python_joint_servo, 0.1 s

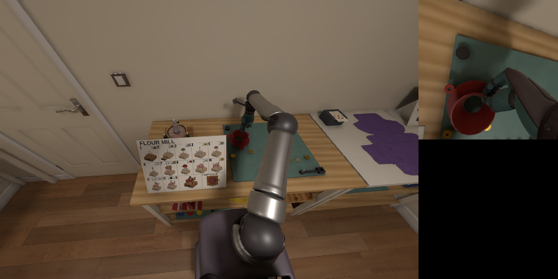R joints 25 71 33 42 -31 78 22, 656 -123 81, -60 29 -75, 67 -32 -67, 0, tips 16 40 124, 22 52 125, 6 51 126, -10 41 57, -21 40 52. Torso joints 727. Base. Camera 21 147 759, 65 -5 -76, -8 -100 0
arm.servo_j([0.441, 1.231, 0.582, 0.726, -0.539, 1.370, 0.389])
arm.gripper.move(0.000)
arm.move_thumb(0.016, 0.040, 0.124)
arm.move_index(0.022, 0.052, 0.125)
arm.move_middle(0.006, 0.051, 0.126)
arm.move_ring(-0.010, 0.041, 0.057)
arm.move_little(-0.021, 0.040, 0.052)
torso.move(0.727)
base.move(0.000, 0.000, 0.000)

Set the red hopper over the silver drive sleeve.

arm.servo_j([0.446, 1.233, 0.608, 0.716, -0.559, 1.391, 0.392])
arm.move_thumb(0.020, 0.079, 0.101)
arm.move_index(0.020, 0.034, 0.115)
arm.move_middle(0.003, 0.029, 0.111)
arm.move_ring(-0.010, 0.042, 0.057)
